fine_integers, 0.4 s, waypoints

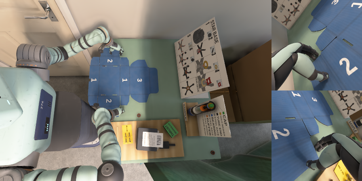R 372 35 16, -14 -5 -99, 92 37 -15, 40, tips 13 15 104, 18 68 105, 3 66 106. L 371 447 16, -13 0 -99, -99 0 13, 52, tips 13 -8 105, 18 -75 105, 3 -71 106. Base. Camera 430 -78 930, 7 27 -96, 100 -4 7
37193,3516,1616,-17082,-25237,1806,3961,1278,1493,10426,1765,6791,10540,329,6637,10559,37083,44715,1642,21571,-21501,-1415,5232,1289,-831,10462,1766,-7536,10536,328,-7109,10565,0,0,0

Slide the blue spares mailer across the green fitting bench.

37170,3163,679,-16976,-25170,2218,3960,1295,1538,10434,1669,6748,10626,314,6616,10642,36368,44751,496,21323,-21291,-1834,3578,1303,-840,10462,1765,-6585,10535,344,-6876,10627,-9,-10,-1
